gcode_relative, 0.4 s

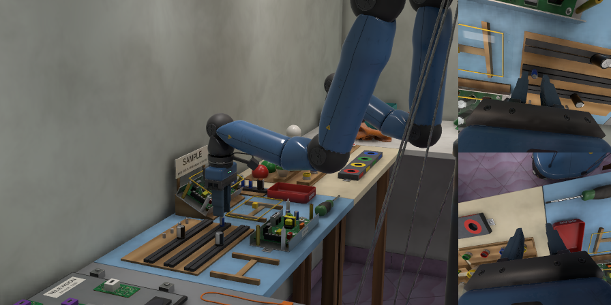R 370 -305 119, 0 0 -100, -9 100 0, 45. L 501 157 60, 0 0 -100, -7 100 0, 27. Base. Camera -392 1637 650, 49 -84 -24, -86 -50 -1

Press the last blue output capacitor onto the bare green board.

T2 G91 G1 X-0.2 Y-1.2 Z-10.4
